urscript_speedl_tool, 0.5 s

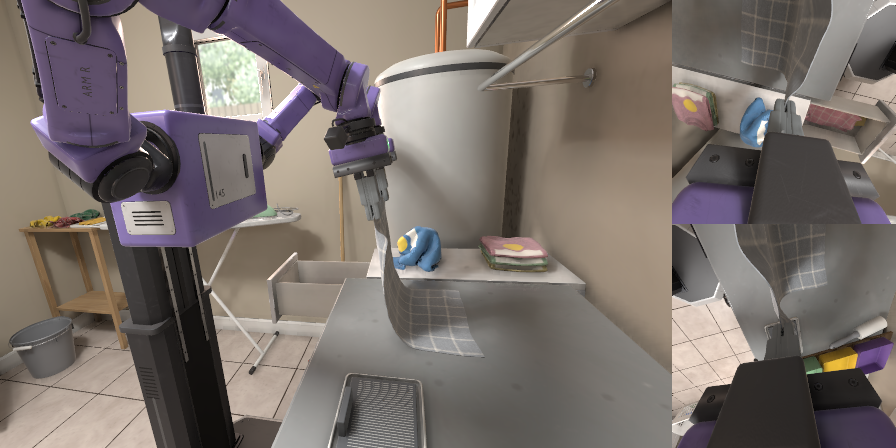R 58 117 519, 18 98 -5, 96 -19 -22, 2. L 102 121 706, 18 98 -4, -96 18 22, 2. Base. Camera 1222, -2 25 97, 100 6 0

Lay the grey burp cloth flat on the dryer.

speedl(in_tool([0.001, -0.110, 0.087, 0.35, 0.01, 0.00]), a=5) # right
rq_move(254) # right
speedl(in_tool([0.001, 0.108, 0.087, -0.34, 0.02, 0.00]), a=5) # left
rq_move(255) # left
set_base([0.000, 0.000, 0.000])
